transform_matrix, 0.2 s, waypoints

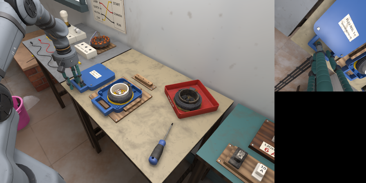R 575 315 26, -1 0 -100, 93 -38 -1, 46. Base. Camera 106 -282 594, 65 33 -68, 42 -91 -4
matrix: 0.379 0.925 -0.010 0.575 0.926 -0.379 -0.004 0.315 -0.008 -0.008 -1.000 0.026; gripper: 0.046
base: 0.000 0.000 0.000

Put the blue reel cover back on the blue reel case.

matrix: 0.379 0.926 -0.008 0.576 0.926 -0.379 0.004 0.315 0.001 -0.009 -1.000 0.024; gripper: 0.006
